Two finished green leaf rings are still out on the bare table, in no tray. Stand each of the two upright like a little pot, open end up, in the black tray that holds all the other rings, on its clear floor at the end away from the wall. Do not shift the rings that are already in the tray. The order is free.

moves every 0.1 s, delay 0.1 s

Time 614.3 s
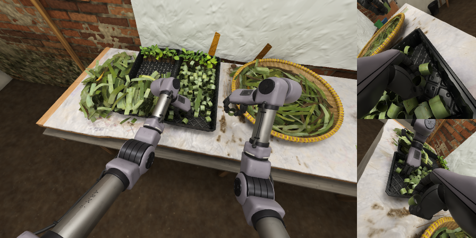C561 R560638336500600500419500559023t514527624i522564625m505566625r488542559l473539554e558625257 L506673351500600500401500512023t515473624i522435625m505435625r488458559l472461554e468616280 E511560

Lt500499500i500501500m500501500
Lt500501500i500499500m500499500
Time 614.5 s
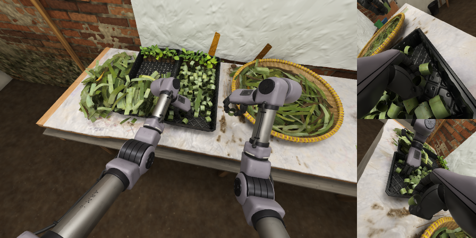C561 R560638336500600500419500559023t515527624i522564625m505566625r488542559l473539554e558625257 L506673351500600500401500512023t515473624i522435625m505435625r488458559l472461554e468616280 E511560

hold
Lt500501500i500499500m500499500
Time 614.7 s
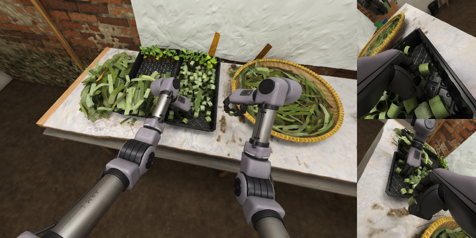C561 R560638336500600500419500559023t516526624i522564625m505565625r488542559l473539554e558625257 L506673351500600500401500512025t515474624i522434625m505434625r488458559l472461554e468616280 E511560

Lt500501500i500499500m500499500
Lt500503500i500497500m500497500
